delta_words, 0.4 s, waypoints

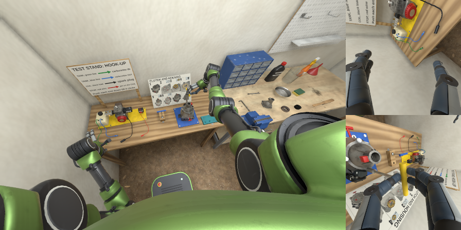R 134 691 639, -79 58 -20, -56 -81 -15, 11, tips 0 -13 146, 12 14 147, -12 14 148. L -457 685 234, -46 65 61, 39 76 -51, 126, tips 0 75 145, 12 -74 147, -12 -74 147. Base. Head -12 58. Camera 1834, 0 85 53, 100 0 0

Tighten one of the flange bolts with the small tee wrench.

R left 4 down 3 near 1 cw 17 close 11t500525485i500478489m500477488 L away 1 tipaway 0 B500500500
